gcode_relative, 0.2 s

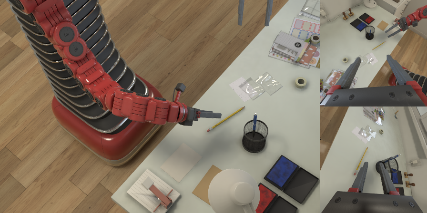R 711 -30 116, 42 68 -60, 82 -1 57, 34. L 663 253 296, 32 -56 -77, -74 -66 17, 80. Camera 1178 -673 1530, -38 34 -86, 76 64 -9

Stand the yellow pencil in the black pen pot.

T1 G91 G1 X-2.3 Y-3.1 Z-11.9 A4.1 B6.8 C-2.1 S33.8
